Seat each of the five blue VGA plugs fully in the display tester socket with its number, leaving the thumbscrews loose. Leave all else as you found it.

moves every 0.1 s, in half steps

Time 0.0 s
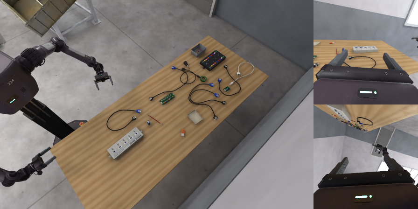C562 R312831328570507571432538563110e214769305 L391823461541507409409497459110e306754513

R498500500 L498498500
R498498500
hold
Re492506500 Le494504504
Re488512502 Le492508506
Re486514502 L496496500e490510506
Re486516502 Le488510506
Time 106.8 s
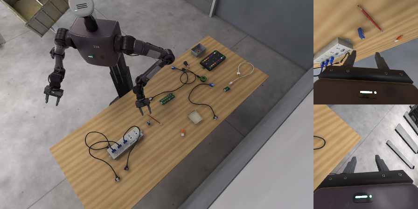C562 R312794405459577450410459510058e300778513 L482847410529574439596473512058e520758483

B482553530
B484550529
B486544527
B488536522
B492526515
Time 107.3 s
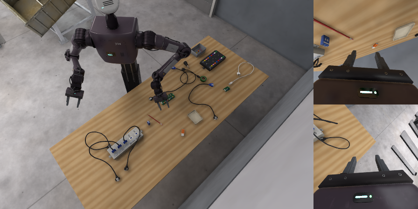C562 R349793401464576446409458501058e328778507 L517847423534574442594474521058e548758501

B496513508
hold
hold
hold
hold
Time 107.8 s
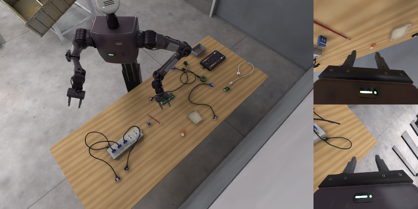C562 R350794400465577446409459501058e331779507 L518846424535574443594473522058e551759503

hold
hold
hold
hold
hold
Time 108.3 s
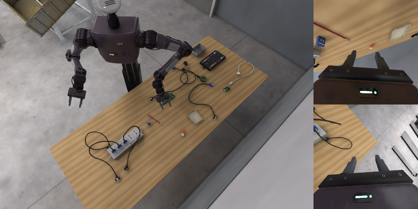C562 R351794400465577446409459500058e330778506 L519846424535574442594473522058e551758503

L508498510502502496500
L526500523506506490500
L549502539512512480500
L569502553517518472500
L583504566523520466500
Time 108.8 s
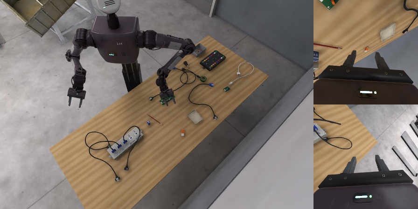C562 R351794400465577446409459500058e331778506 L531847434541574446589456508058e556751501

L591504572527520465500
L593504574527522465500
L591504572529522465500
L587502570531522467500
L587502572531522467500
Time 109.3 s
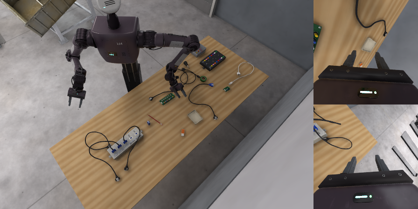C562 R351794400465577446409459500058e331778506 L554848451554571455571433478058e561737495

L585504570531524469500
L583504568533524471500
L581502566535524471500
L581502566535524473500
L579504566537524475500
